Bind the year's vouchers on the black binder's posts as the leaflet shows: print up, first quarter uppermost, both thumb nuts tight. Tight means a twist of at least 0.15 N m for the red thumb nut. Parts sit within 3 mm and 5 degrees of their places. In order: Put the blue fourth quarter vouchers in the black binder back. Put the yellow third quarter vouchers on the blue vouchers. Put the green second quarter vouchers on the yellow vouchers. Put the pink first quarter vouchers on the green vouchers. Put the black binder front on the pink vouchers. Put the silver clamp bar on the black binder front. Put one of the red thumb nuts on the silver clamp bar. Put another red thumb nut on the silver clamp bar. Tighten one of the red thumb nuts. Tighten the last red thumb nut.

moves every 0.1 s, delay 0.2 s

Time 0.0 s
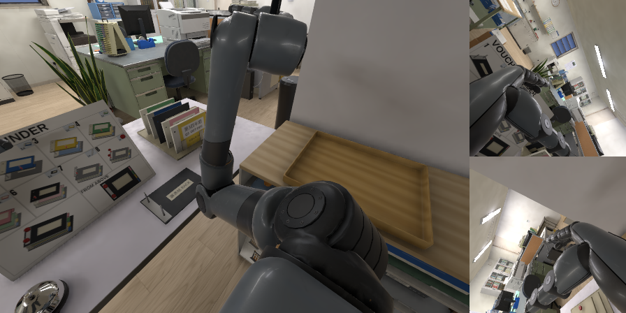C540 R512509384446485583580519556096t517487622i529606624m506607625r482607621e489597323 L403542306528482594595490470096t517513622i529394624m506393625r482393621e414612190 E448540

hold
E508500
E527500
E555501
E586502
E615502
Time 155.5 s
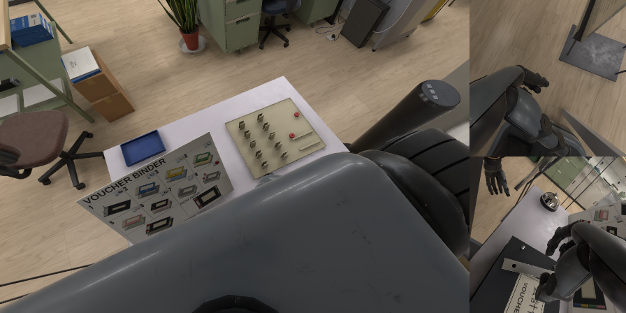C566 R499679260500600500407500463018t517522608i526568608m506544574r487540566e601600269 L442731170480571567525437574096t517513622i529394623m506393625r482393621e457596158 E475566

R500502500500495500500t499500500i500501500
R500502500500495500500r500500501
R500502500500495500500t500501500
R501502499500495500500
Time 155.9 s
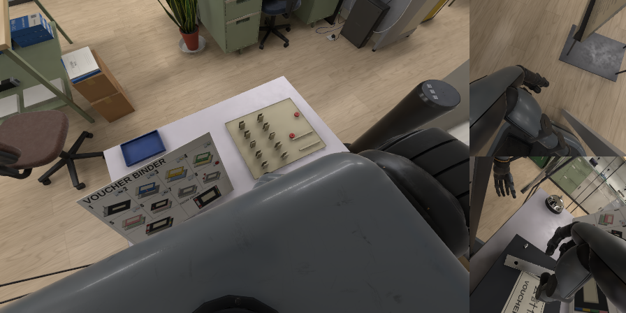C566 R499680261500600500410500456018t517522608i526569609m506544575r487540566e600600272 L442731170480571567525437574096t517513622i529394623m506393625r482393621e457596158 E475566

R501501500500496500500
R501501500500497500500
hold
hold
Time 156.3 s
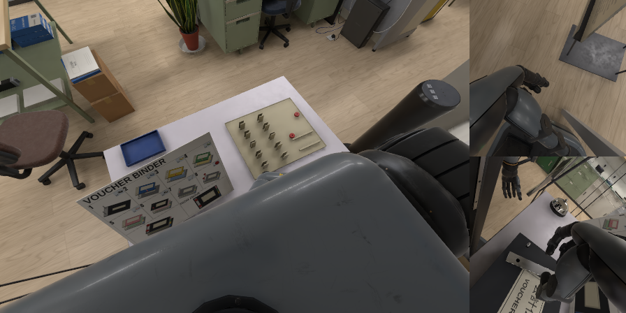C566 R499681261500600500413500450017t517524607i526569609m506544575r487540567e599600275 L442731170480571567525437574096t517513622i529394623m506393625r482393621e457596158 E475566

R499506500
R499512500499499500500
R499513500
R500512501
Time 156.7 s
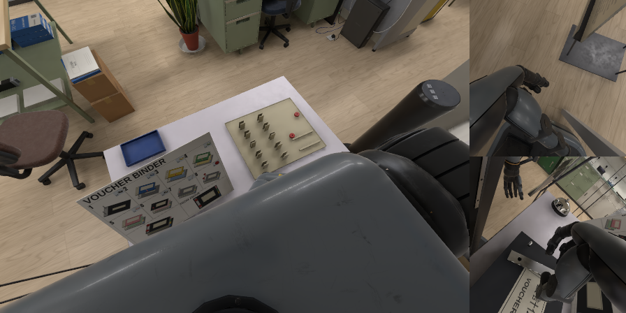C566 R499683260500600500414500449017t517524607i526569609m506544575r487540567e599601275 L442731170480571567525437574096t517513622i529394623m506393625r482393621e457596158 E475566

R500509500
R500506499
R500503500
hold
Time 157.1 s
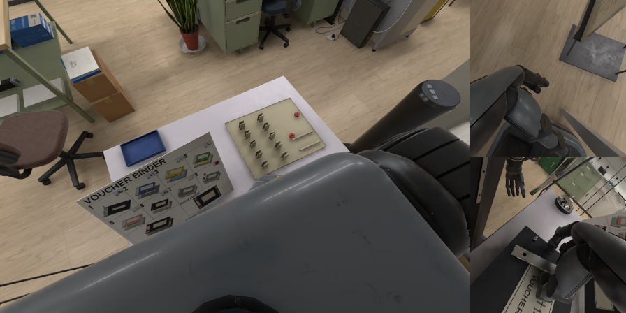C566 R499688260500600499414500449017t517524607i526569609m506544575r487540567e597602275 L442731170480571567525437574096t517513622i529394623m506393625r482393621e457596158 E475566

hold
Rt500504500i500495500
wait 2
Rt500503501i500496501
Ri500496501
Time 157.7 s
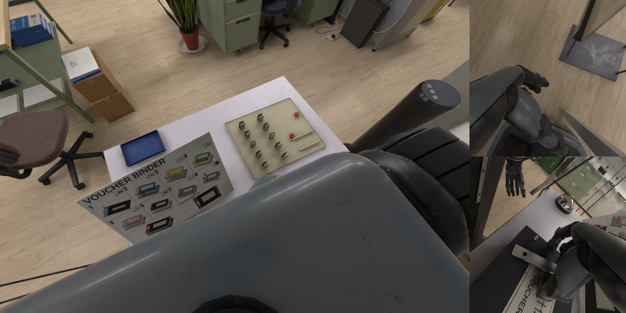C566 R499688260500600499414500449013t517526607i526566609m506544575r487540567e596603275 L442731170480571567525437574096t517513622i529394623m506393625r482393621e457596158 E475566

Ri500495500
R501502500t500503500i500495500
Rt500503500i500495500
Rt500503500i500495500
